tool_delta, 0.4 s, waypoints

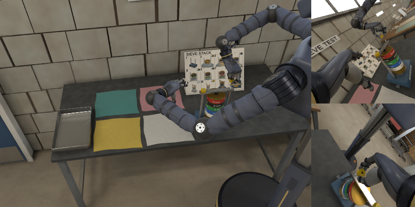R 405 989 1221, 0 100 0, 57 0 -82, 21, tips 14 26 125, 24 60 126, 5 63 125, -10 43 56, -22 42 51. L 101 997 1119, 38 82 43, -54 57 -61, 96, tips 15 12 123, 21 -106 124, 4 -106 125, -13 -107 122, -28 -104 102. Base. Camera 1324, -2 69 72, 100 3 0

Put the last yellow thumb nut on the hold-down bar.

R496501504500500494486t501515497i498491497m500493497r500499500l500500500 L500500501500500499500i500500500m500500500 B500500500
